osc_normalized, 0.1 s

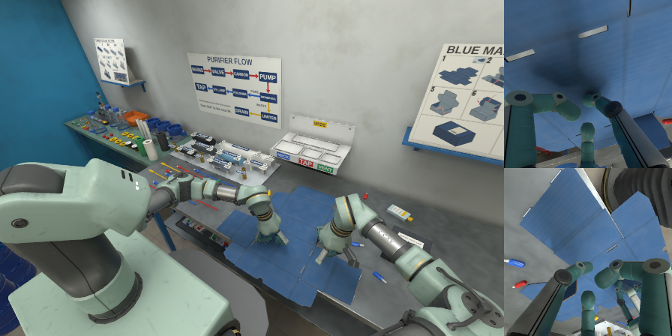R 489 -160 88, 0 17 -99, -36 92 16, 10, tips 0 0 147, 17 9 108, -17 10 108. L 493 28 16, 12 -25 -96, 96 27 5, 10, tips 0 -2 145, 16 -10 108, -16 -10 108. Base. Camera 22 -254 784, 63 50 -59, 57 -82 -8

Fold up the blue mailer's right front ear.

[-0.143, -0.045, -0.059, 0.000, 0.000, 0.000, 0.86, 0.000, 0.000, 0.000, 0.000, 0.000, 0.000, 0.000, 0.000, 0.000, 0.000, 0.000, 0.000, 0.000, 0.000, 0.000, 0.61, 0.000, 0.000, 0.000, 0.000, 0.000, 0.000, 0.000, 0.000, 0.000, 0.000, 0.000, 0.000]
